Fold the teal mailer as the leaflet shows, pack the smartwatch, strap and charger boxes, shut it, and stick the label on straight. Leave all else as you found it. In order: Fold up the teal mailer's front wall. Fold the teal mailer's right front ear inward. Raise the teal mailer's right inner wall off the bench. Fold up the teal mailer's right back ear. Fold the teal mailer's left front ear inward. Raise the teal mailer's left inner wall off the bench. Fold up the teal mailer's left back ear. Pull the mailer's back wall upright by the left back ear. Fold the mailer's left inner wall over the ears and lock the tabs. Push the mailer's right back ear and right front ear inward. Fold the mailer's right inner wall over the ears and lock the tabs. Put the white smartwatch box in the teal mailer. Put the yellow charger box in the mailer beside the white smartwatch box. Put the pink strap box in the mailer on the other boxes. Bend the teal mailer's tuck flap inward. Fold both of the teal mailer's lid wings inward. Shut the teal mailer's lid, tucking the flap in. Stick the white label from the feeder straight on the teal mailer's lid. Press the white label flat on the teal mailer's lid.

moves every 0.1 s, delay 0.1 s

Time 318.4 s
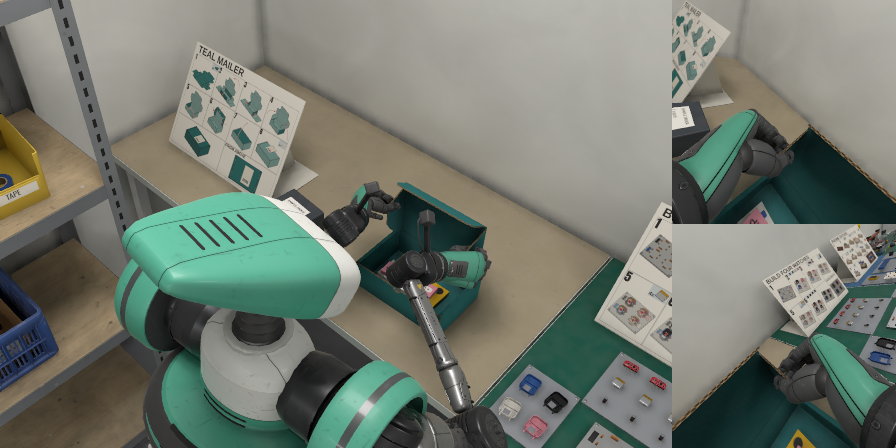C544 R570773510529551581595497469000t517541623i518557627m503554625r488552621l473549609e556778401 L529774544579552533537504407000t517457623i516443627m503445625r488444620l472451610e433793474

R487509497509495492500t497516493 L499512486507502492500t497483492i503523491
R487510497510495492500 L499512486507503491500
R486511497509495493500 L499513487508503491500e481505482
R486511497509495493500 L500511487509504491500t492483492i497522491
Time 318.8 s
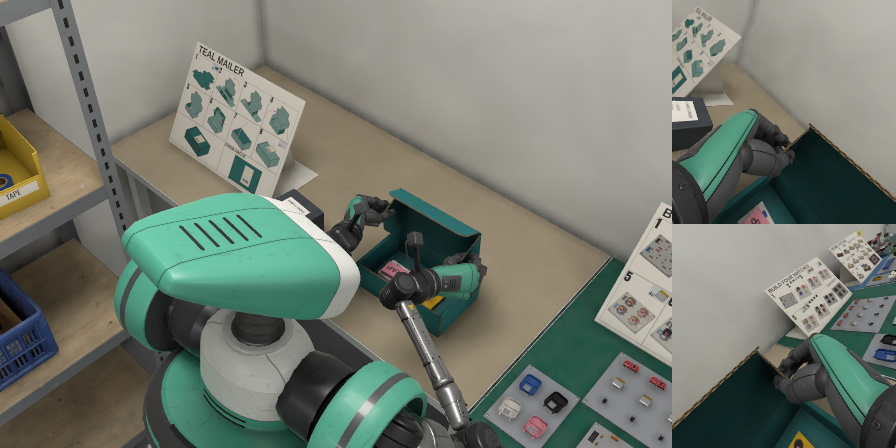C544 R568776507533537587594489469000t517541623i519557627m504554625r488551621l473549609e556781395 L526777541583539540539510409000t520458623i523442627m503446625r488444620l472451610e425796465

R486512498509495493500e500503489 L500511487509504492500
R487513498509496492500t496516494r500499500 L501512487509504492500t498478490i494521492
R487513500508496492500t501521491i501481493m500492497 L502513487509504491500
R488514500508496493500 L501513488509504492500e490502484
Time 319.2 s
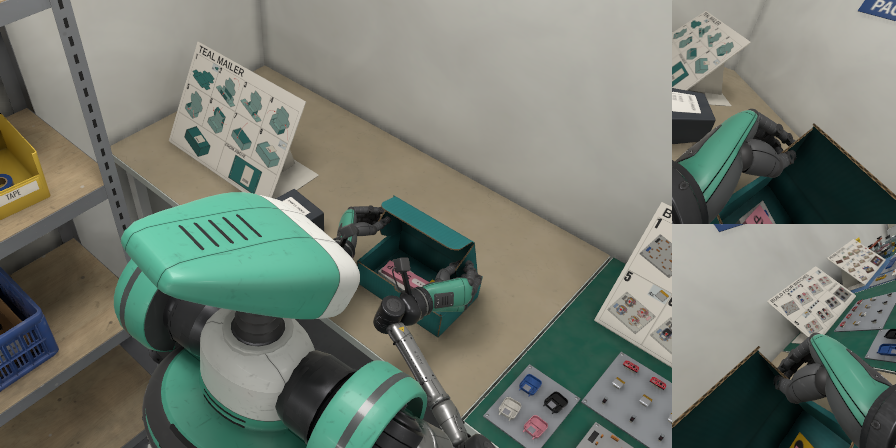C544 R565779504536522591593482468000t517541623i519557627m504555625r488551621l472549609e555783391 L524780538586524544541517410000t519457623i522441628m503445625r488444620l472451610e421797457

R489514499507495494500 L500514490508503493500t500481491i500524491m502510496e491501488
R491512499506495494500t499518491i500479492m501490495r500499500 L499514491508504493500
R493510499505496494500 L499512493506504494500t499482491i500523491
R494509498503496495500 L500509494505505496500t495481491i494521492
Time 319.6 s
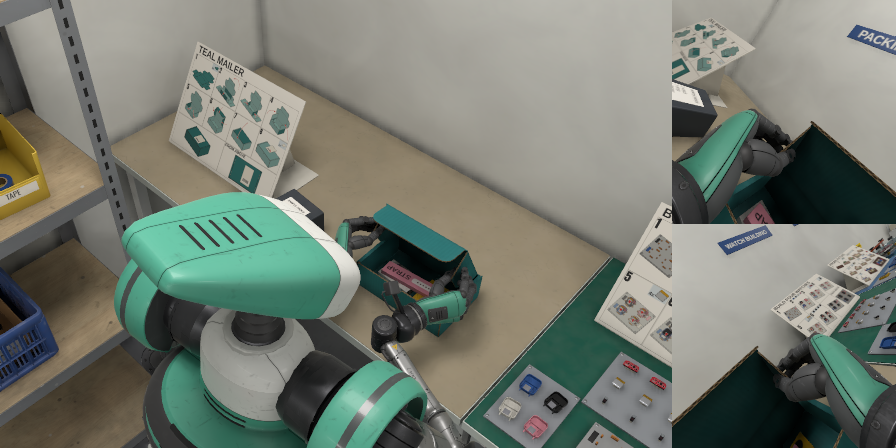C544 R563783502536510593591477467000t521542623i524558627m504555626r488550621l473549609e554784388 L521784536588510546543523413000t523457623i526441628m505445626r488444620l472451610e417798451

R495506499502496497500i495479491m500492496r500499500 L502507495504505498500
R496505501501496498500 L503506497503504499500
L503504497i499523491m500510494
Rt495521491i493480492m500495498r500499500
